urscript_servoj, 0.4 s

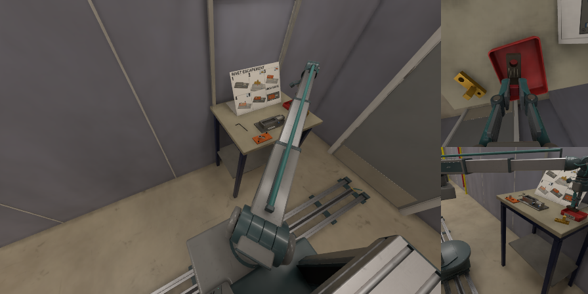R joints 53 95 283 283 0 -95 -131, 673 -811 933, 0 0 -100, 98 -20 0, 13. Torso joints 573. Base. Camera 24 137 1558, 58 -27 -77, -43 -90 0
servoj([0.9164, 1.6657, 0.283, 0.283, 0.0016, -1.6619, -2.2862])
rq_move(219)
set_torso([0.573])
set_base([0.000, 0.000, 0.0000])

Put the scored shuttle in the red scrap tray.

servoj([0.9140, 1.6352, 0.282, 0.282, -0.0024, -1.6390, -2.2754])
rq_move(235)
